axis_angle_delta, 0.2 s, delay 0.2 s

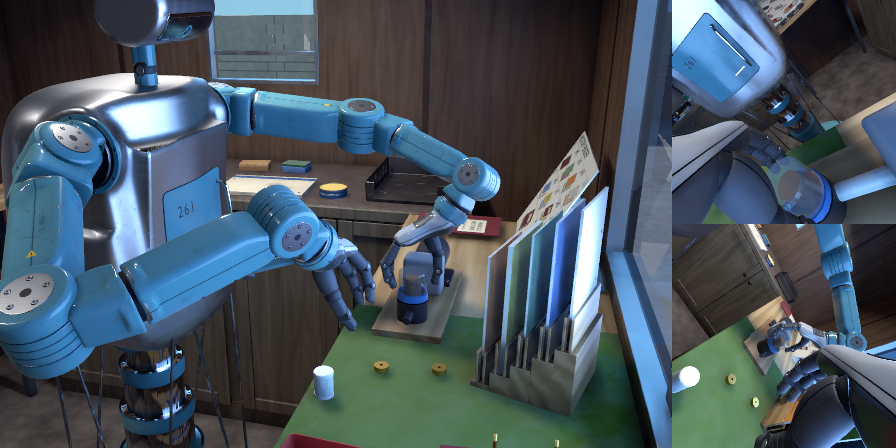R 469 -170 184, 34 14 -93, 1 99 15, 50, tips 15 15 124, 21 79 125, 4 80 125. L 496 144 98, 0 -2 -100, 95 33 -1, 65, tips 15 -7 124, 21 -87 126, 4 -87 126. Base. Camera 692 -979 602, -28 90 -33, 96 29 -2

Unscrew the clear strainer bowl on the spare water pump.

right position: 0.0 0.0 0.0; gripper: 5.0; thumb: 0.0 0.0 0.0; index: 0.0 0.0 0.0
left position: 0.0 0.1 0.0; rotation: 0.03 -0.01 -1.00 29.5; gripper: 3.9; thumb: 0.0 -1.4 0.0; index: 0.0 1.2 0.0; middle: 0.0 1.6 0.0
base: 0.0 0.0 0.0
